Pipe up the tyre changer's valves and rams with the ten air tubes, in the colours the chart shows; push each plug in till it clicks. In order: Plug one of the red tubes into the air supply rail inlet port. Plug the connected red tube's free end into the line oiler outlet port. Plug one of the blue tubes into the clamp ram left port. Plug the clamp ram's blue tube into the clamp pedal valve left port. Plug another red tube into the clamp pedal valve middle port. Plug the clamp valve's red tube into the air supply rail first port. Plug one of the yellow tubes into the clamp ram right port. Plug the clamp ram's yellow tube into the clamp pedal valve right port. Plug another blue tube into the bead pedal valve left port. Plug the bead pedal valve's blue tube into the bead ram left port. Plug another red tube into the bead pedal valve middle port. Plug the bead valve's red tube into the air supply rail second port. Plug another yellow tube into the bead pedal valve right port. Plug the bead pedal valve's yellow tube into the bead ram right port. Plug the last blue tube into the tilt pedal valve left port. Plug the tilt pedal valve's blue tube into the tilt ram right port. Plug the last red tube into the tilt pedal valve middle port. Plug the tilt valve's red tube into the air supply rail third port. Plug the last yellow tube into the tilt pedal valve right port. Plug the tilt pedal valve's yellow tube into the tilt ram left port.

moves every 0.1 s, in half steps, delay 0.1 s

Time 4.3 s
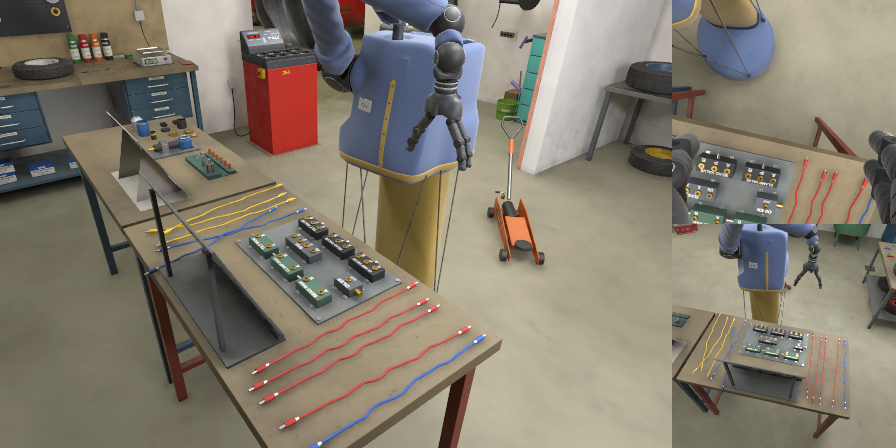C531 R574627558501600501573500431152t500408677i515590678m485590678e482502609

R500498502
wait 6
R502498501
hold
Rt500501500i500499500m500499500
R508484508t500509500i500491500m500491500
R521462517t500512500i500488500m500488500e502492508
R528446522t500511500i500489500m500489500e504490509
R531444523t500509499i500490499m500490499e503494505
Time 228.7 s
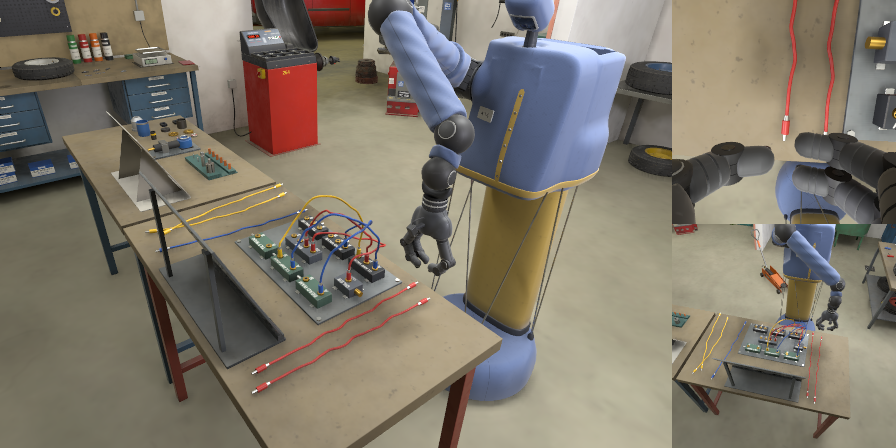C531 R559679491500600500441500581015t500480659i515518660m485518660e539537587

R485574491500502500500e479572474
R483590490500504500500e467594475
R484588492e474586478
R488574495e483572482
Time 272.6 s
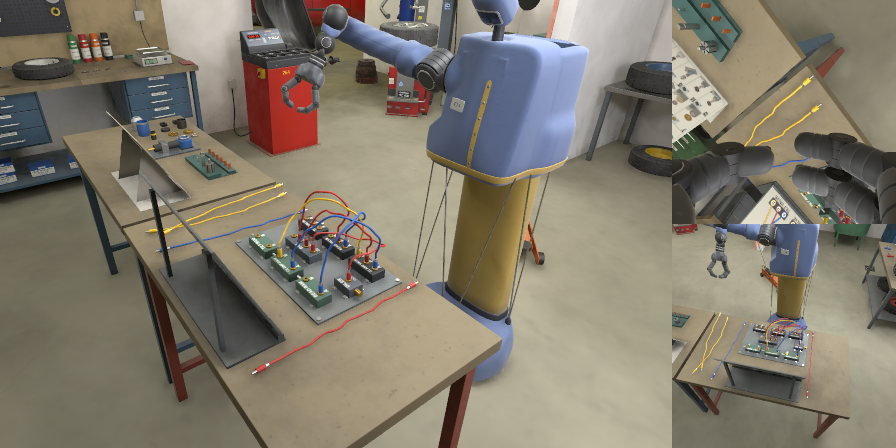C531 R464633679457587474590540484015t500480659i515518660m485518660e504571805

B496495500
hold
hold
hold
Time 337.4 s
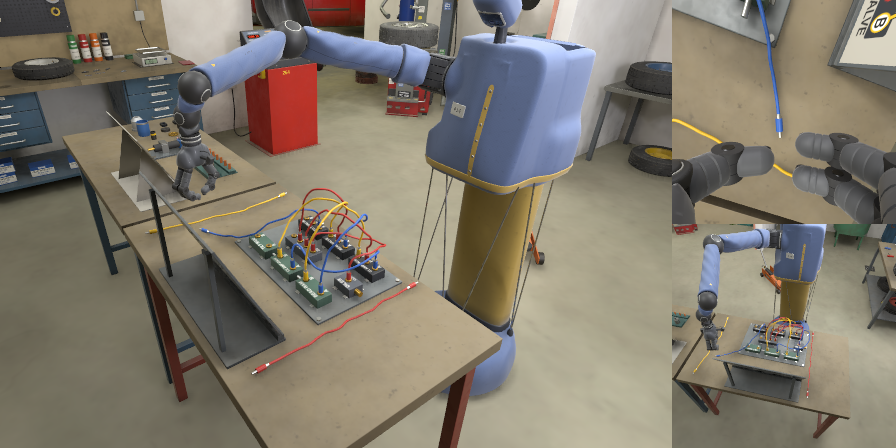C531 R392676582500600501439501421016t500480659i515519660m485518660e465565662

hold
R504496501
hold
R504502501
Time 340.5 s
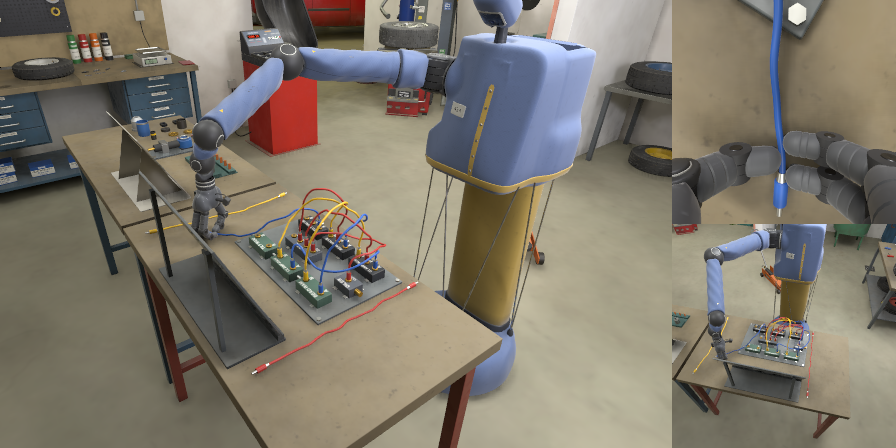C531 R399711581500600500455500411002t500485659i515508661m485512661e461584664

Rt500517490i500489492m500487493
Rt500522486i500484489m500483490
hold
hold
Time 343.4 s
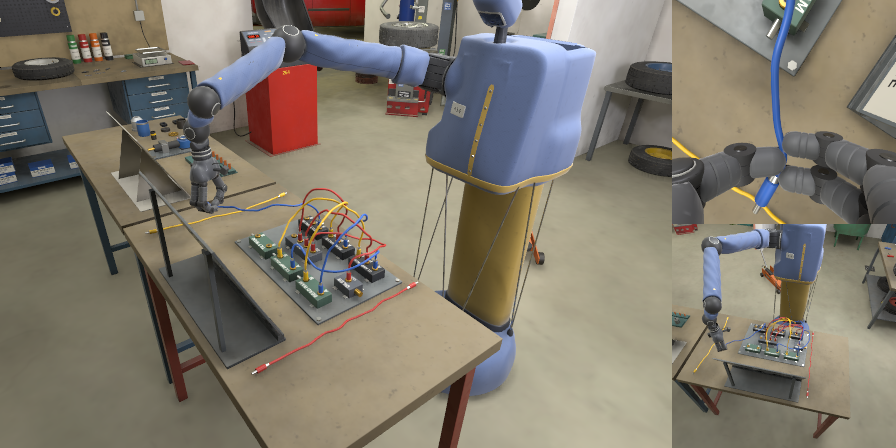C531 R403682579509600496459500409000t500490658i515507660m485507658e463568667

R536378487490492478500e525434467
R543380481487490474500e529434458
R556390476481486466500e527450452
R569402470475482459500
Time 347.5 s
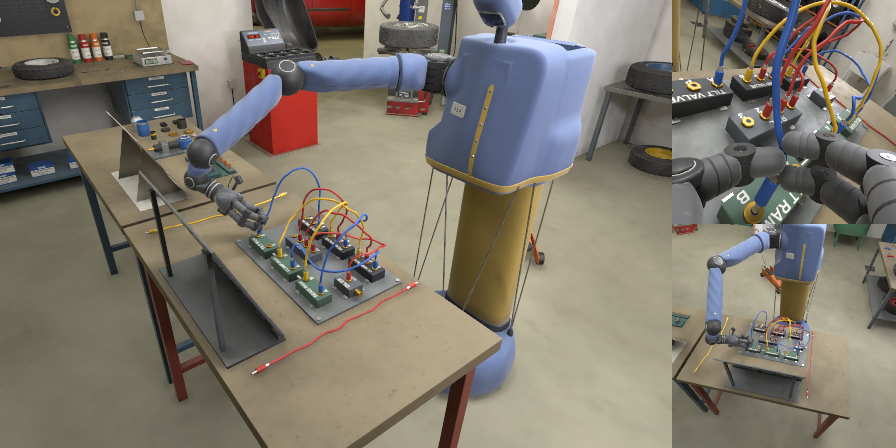C531 R446688560584541464478466409000t500490658i515507660m485507659e461597660

R497500505
R488496511
R481494515
R481496513
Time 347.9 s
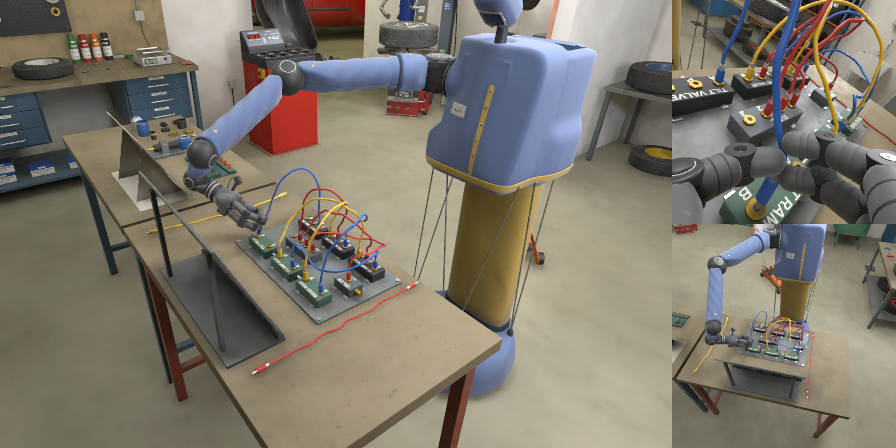C531 R445688561584541464478465409000t500490658i515507660m485507659e461596660

R484496512t500517488i500484490m500488493
R492498508t500515490i500485492m500490494
R499500502t500513492i500487493m500492495
Rt500511493i500489494m500493495
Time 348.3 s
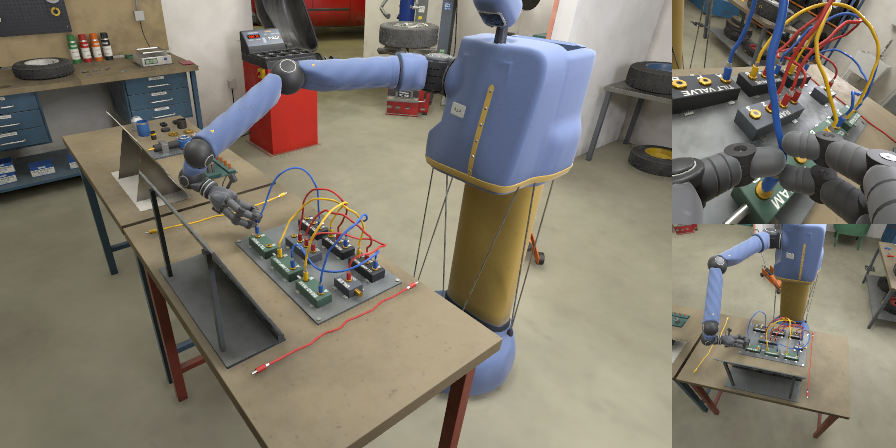C531 R441688563584540464478466409000t500490658i515508660m485507659e462595658

R504500501t500509495i500491496m500495497
Rt500507496i500492497m500497498
Rt500504498i500494498m500499499
Rt500503498i500495498m500499499
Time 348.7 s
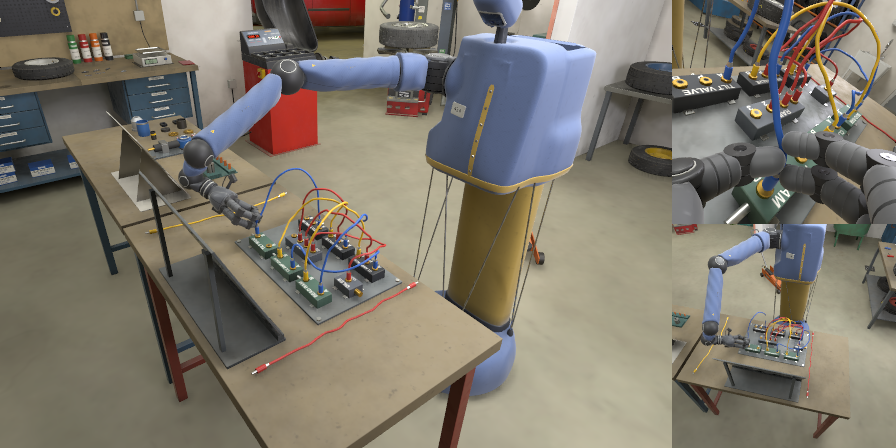C531 R441689564584541464478466409000t500489659i515508661m485507660e462595658

Rm500499499
Rt500504498
Rt500505497m500498498
Ri500494497m500497498
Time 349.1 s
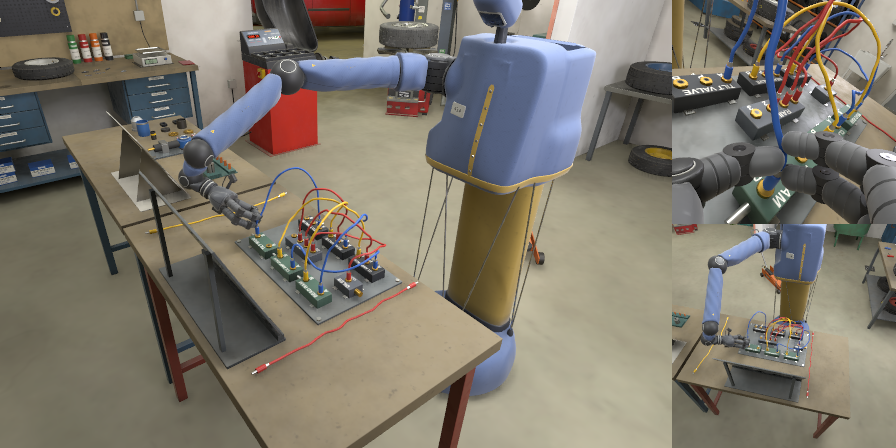C531 R441689564584541464478466409000t500489659i515507661m485508660e462595658

R504500499t500506497
R504506499
R502512500t500506496i500493497m500496498
R502516501t500507496i500493496
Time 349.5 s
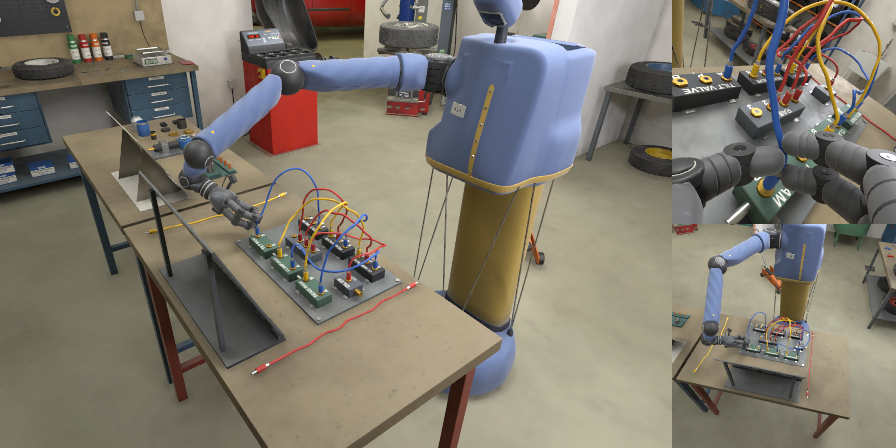C531 R441689563584541464478466409000t500489659i515508661m485508660e462596658

R504518501i500492496m500495497
R504518501t500508495
R504516501
Rt500508495i500491496m500494497
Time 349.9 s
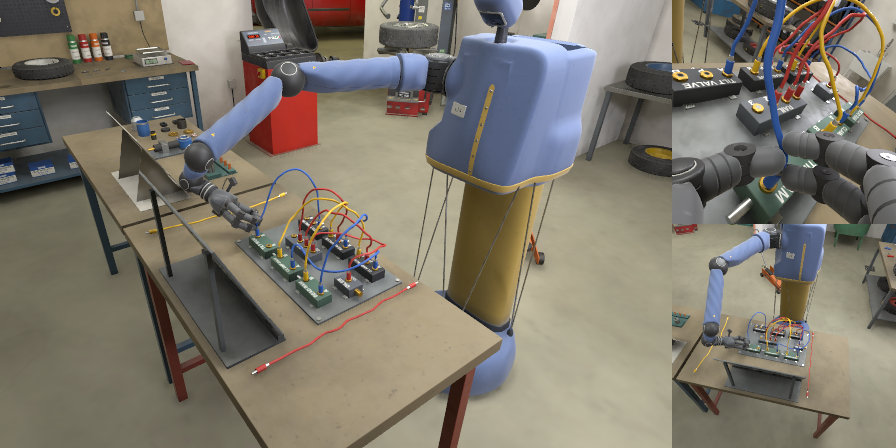C531 R441691563584541464478465409000t500490659i515508661m485509660e462597657

hold
Rt500509494i500490495m500493496
Rm500492496
hold
Rt500505496i500495496m500496497
R503508503t500497498i500503498m500503499
R503506503t500491500i500509499m500508500
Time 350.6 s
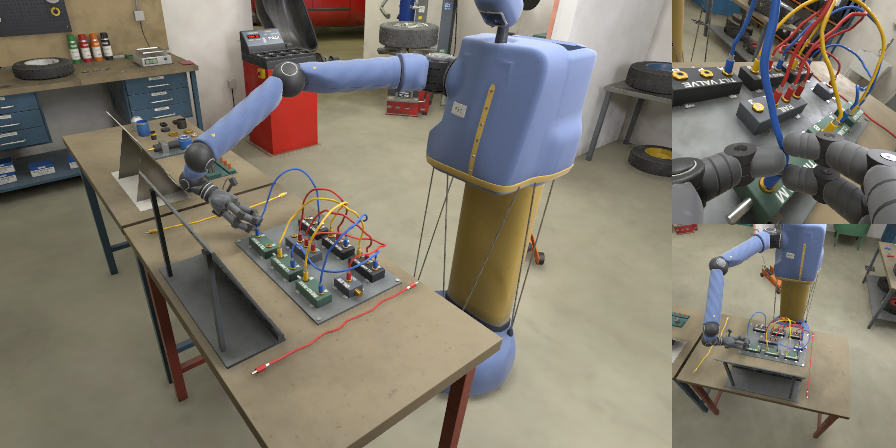C531 R441691563584541464478465409000t500490658i515508660m485509660e462598657

R500502502t500490501i500510500m500509501
R497492503t500492502i500510502
R493482506t500497501i500507502m500503501
R488474509i500503501
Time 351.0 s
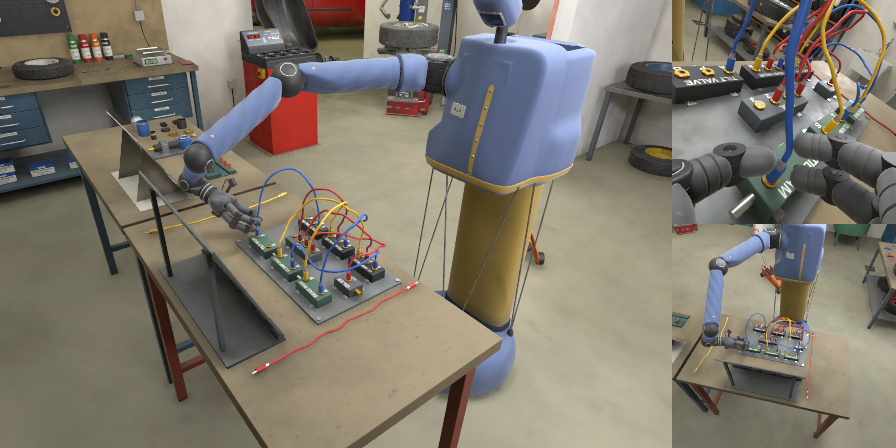C531 R440692564584541464478466409014t500481658i515518659m485517660e462597657

R486472510i500499500
R489462513
R493456514
R499468511
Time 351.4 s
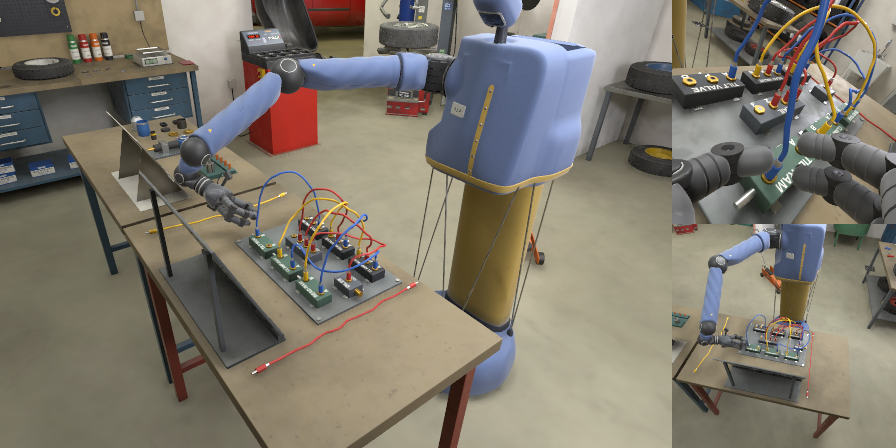C531 R437686566584541464478466409016t500480659i515520660m485518660e462593658

Ri500499500
hold
hold
R499468502503498514500
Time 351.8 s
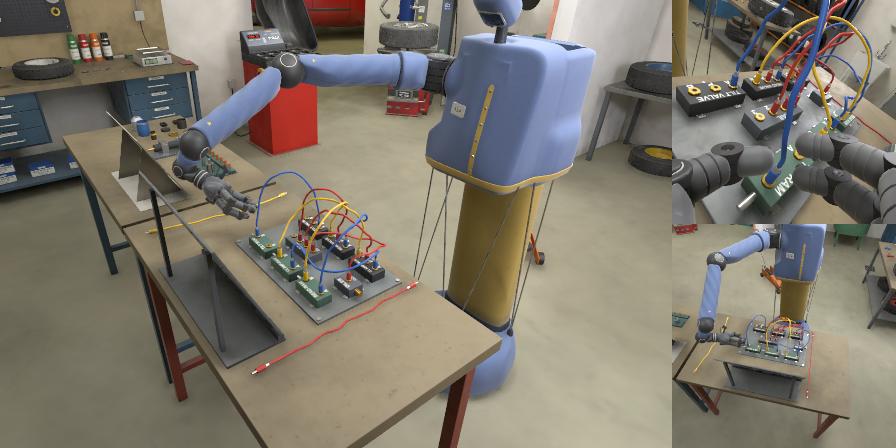C531 R436682567584541464478466409016t500480659i515518660m485518660e462590659

R491436506505496530500
R489402507502492543500
R492388508499486546500
R493376506492480543500
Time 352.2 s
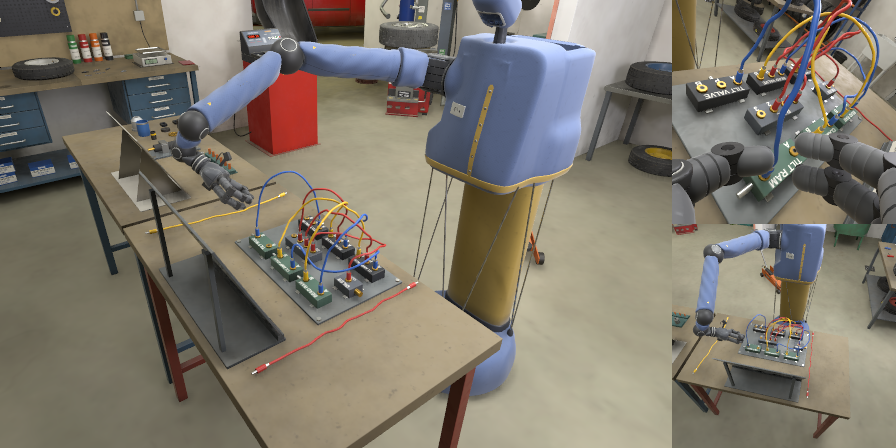C531 R434672568576556467487464408015t500480659i515518660m485518660e462575664

R500374500485474539500
R524386490474460537500
R554406476466448537500
R581436461462440538500
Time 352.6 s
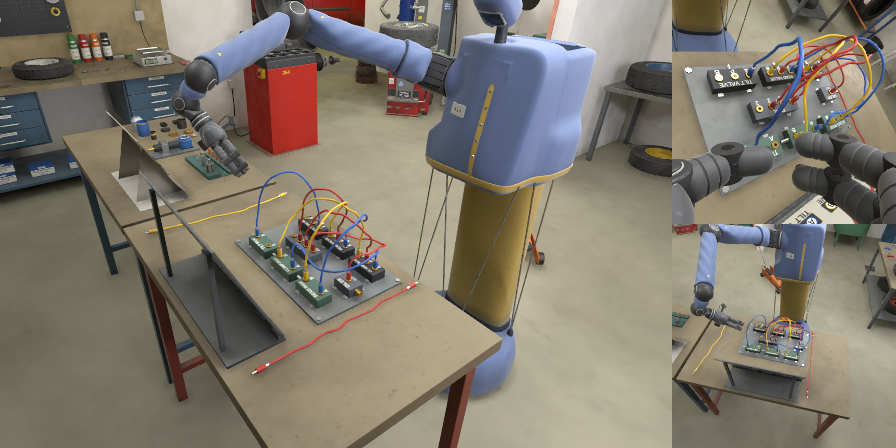C531 R433646568562573473518453414015t500480659i515518660m485518660e469549670

R598462453462436538500e517458510
R611484448464434538500e511478501
R614496445466432535500e513478493
R616502444469432534500e512482481
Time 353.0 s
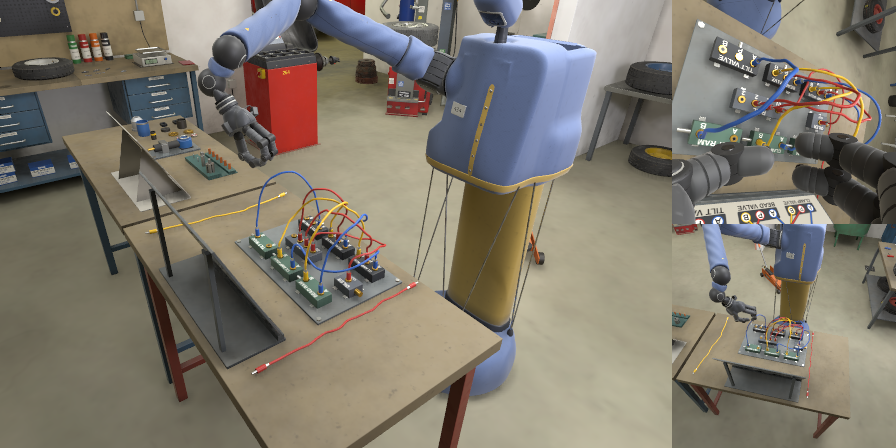C531 R452638559552583478567445449015t500480659i515518660m485518660e473537675

R617504442471430534500
R619506441473428532500
R620506443474428529500
R620506443476426529500
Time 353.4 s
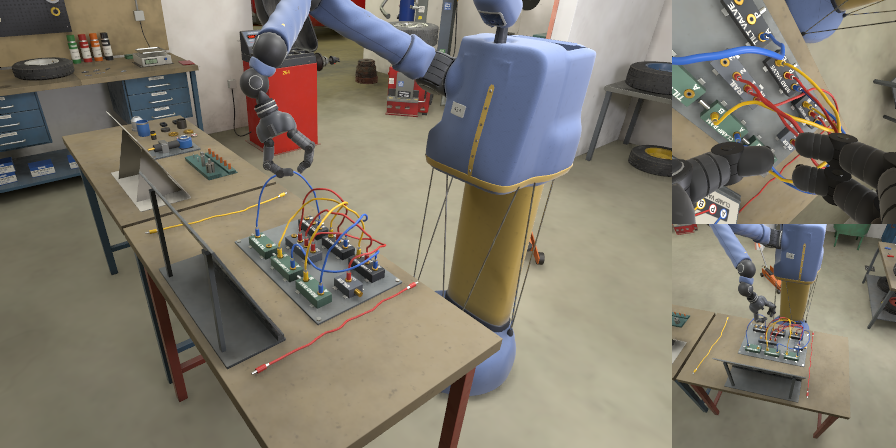C531 R477639547540590484592460504015t500480659i515518660m485518660e478529668

R618506444481424530500e557444422
R617506442483424529500e568442411
R619506441484424527500e574448409
R620506443488422526500e582452405
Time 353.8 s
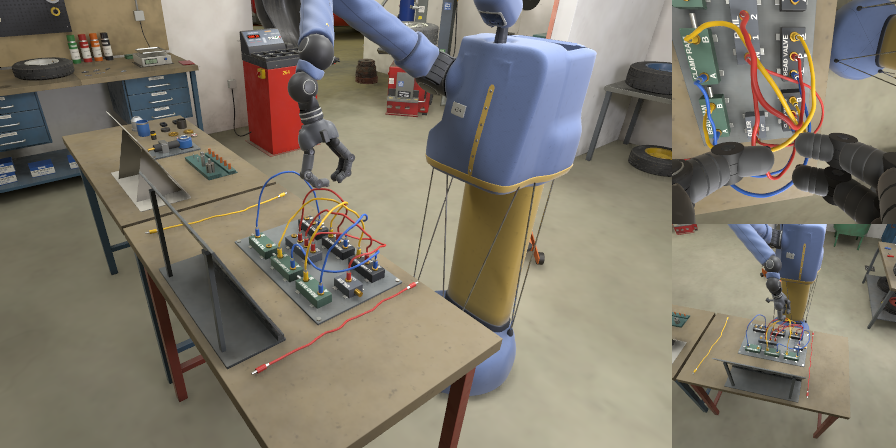C531 R502641534528595489579484559015t500480659i515518660m485518660e491517652

R620508445490420525500e590454399
R618510444493420522500e600458397
R616514444495420522500e608466397
R612528445497420519500e610480396
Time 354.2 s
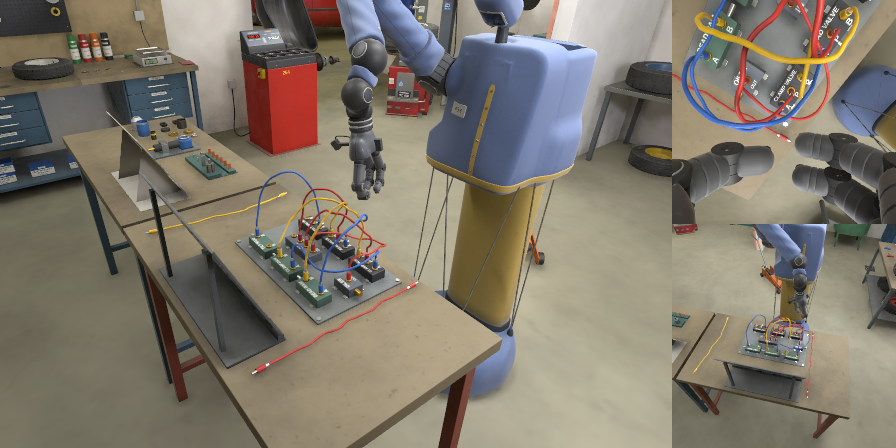C531 R526643522515599494533500594015t500480659i515518660m485518660e512506631

R603544450498420517500e594504398
R586570458501424514500e554538404
R570592466501430512500e508574409
R546602478500442508500e467598426
